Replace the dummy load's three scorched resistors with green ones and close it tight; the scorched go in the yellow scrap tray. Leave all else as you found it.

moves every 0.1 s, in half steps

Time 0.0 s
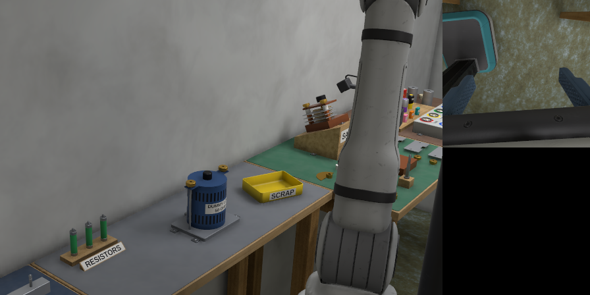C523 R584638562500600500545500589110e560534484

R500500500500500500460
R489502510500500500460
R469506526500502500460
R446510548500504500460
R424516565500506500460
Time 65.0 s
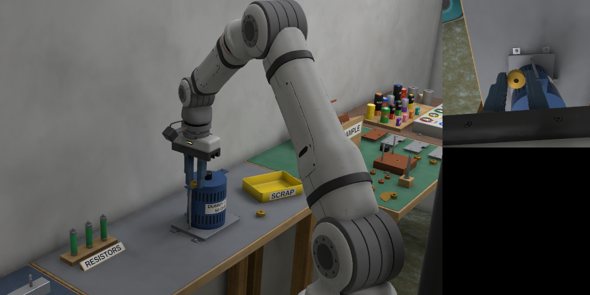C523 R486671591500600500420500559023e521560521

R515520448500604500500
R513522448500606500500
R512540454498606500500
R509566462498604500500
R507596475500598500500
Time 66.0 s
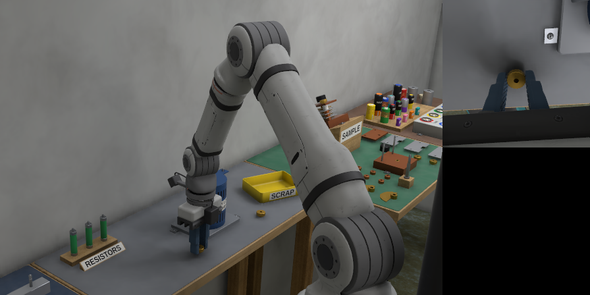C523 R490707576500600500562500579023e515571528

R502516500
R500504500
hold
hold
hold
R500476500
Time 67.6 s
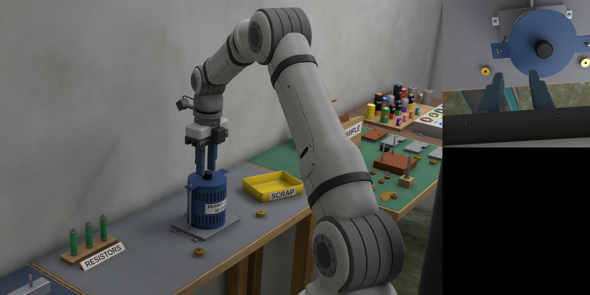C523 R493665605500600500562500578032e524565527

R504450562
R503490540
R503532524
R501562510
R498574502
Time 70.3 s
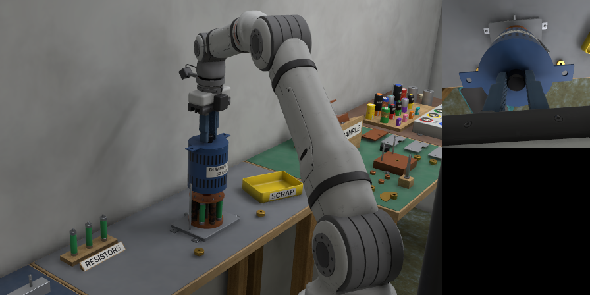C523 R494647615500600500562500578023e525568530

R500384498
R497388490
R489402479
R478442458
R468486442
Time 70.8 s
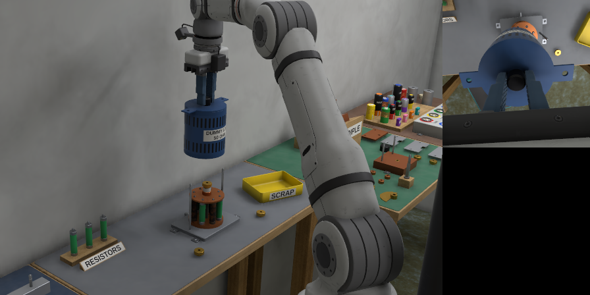C523 R490624609500600500562500578023e526561524

R458524429
R453548421
R452560416
R452562414
R452560416
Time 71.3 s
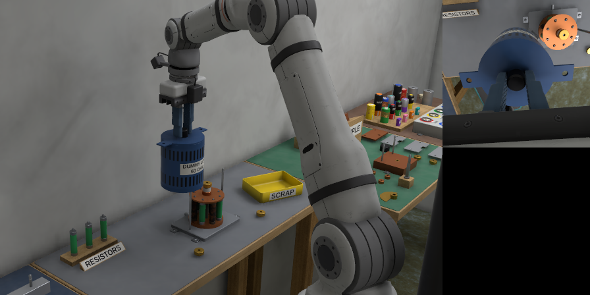C523 R477639587500600500562500578023e522551511

R452560416
R452560416
R452560416
R452560416
R452562416
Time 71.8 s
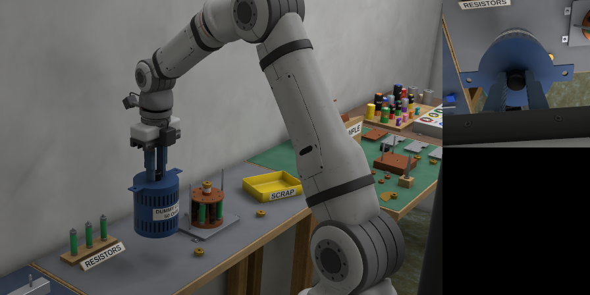C523 R464656564500600500562500578023e516549502

R453564420
R458568427
R471568447
R484564472
R495550491
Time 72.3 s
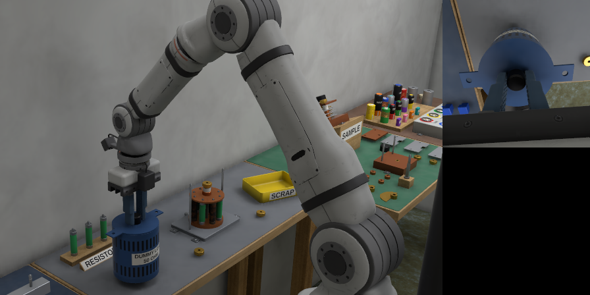C523 R455675549500600500562500578023e507553501

R500536498500500500512
R502516500
R502504500
hold
hold
hold
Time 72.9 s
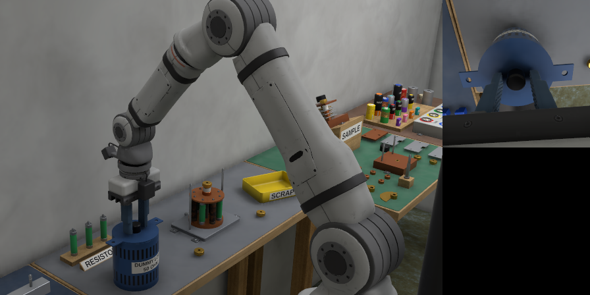C523 R456678549500600500562500578035e505555502

R500476500
R500448500
R504418503
R510404513
R524420541
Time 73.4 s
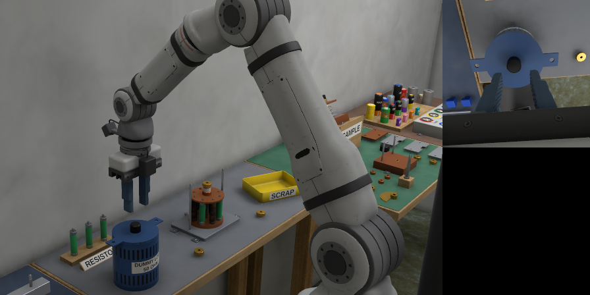C523 R456662551500600500562500578035e511549497

R540452571
R553486594
R558508603
R560518605
R560518605
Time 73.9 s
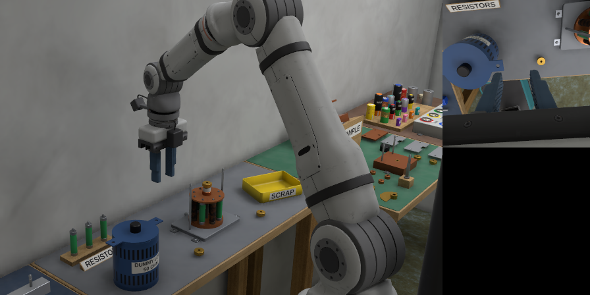C523 R470658575500600499562500578035e517553509

R560518605
R560518605
R561518607
R560518605
R555522594
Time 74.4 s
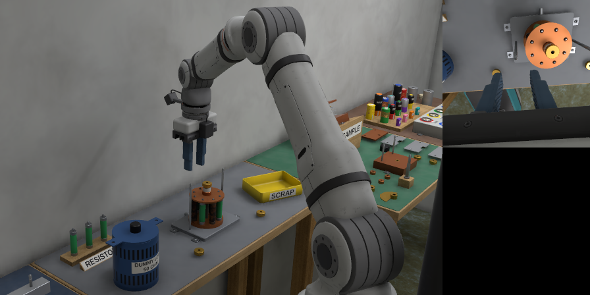C523 R487663604500600499562501578035e522565526

R545528577
R526534547
R511534519
R503520504
R500506500
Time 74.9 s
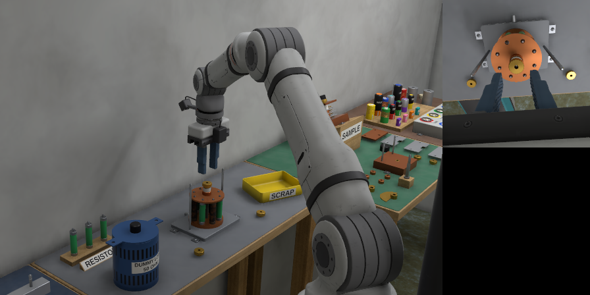C523 R494671615500600500562500578035e524575535

hold
hold
R500502500500518500500
R500504500500540500500
R500506500500564500500
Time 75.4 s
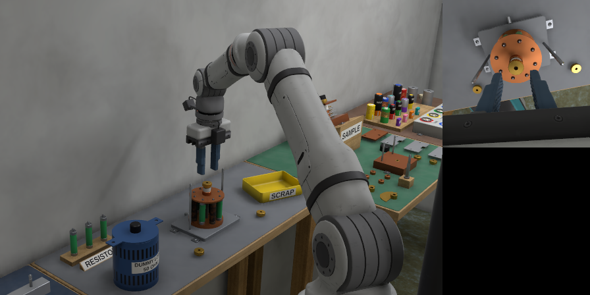C523 R494672615500600500577500564035e524575535

R500508498500582500500
R500510498500592500500
R500510500500596500500
R500510500500598500500
R500512500500598500500
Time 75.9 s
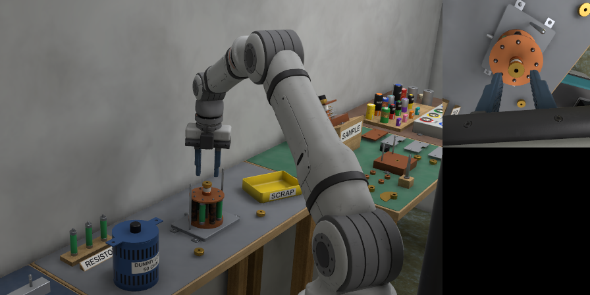C523 R494674615500600500600500490035e523576536

R500514500500596500500
R500516500500592500500
R500514500500576500500
R500514500502554500500
R500518500502530500500
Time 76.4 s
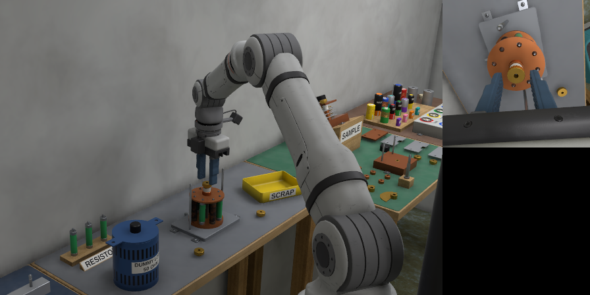C523 R494679615500600500564500423035e523578537

R500522500500512502479
R500514500
R502504500500500500500
hold
hold
hold
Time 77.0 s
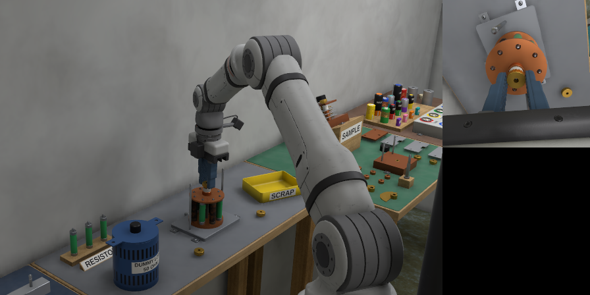C523 R494682615500600500562500421023e523579537

R500498498500454500500
R500498498500406500500
R500498500500390500500
R500498500500390500500
R500498500500390500500
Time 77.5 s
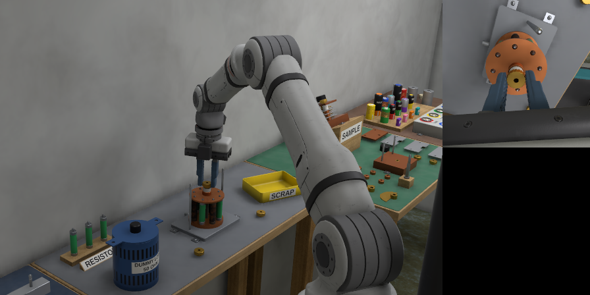C523 R494682615500600500599500485023e523579537

R500498500500390500500
R500498500500388500500
R500498500500388500500
R500498500500390500500
R500498498500390500500
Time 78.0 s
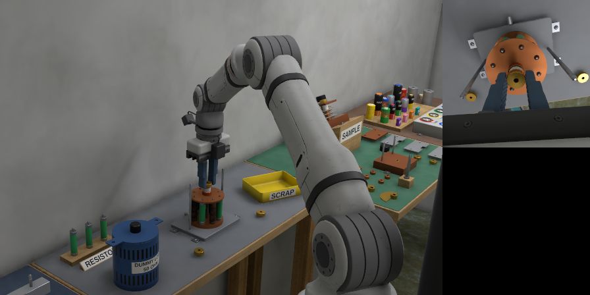C523 R494681615500600500570500571023e523579537

R500498498500390500500
R500498498500390500500
R500498498500388500500
R500498498500388500500
R500498498500390500500
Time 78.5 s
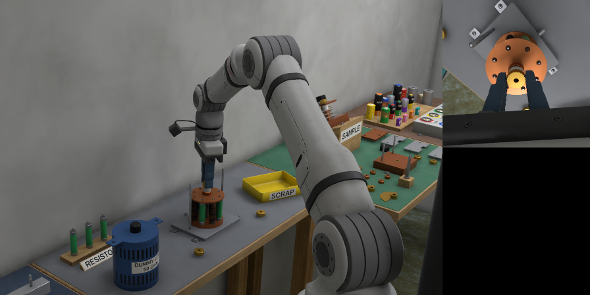C523 R494681615500600500464500593023e523579537

R500498498500390500500
R500498498500390500500
R500498498500390500500
R500498498500388500500
R500498498500396500500
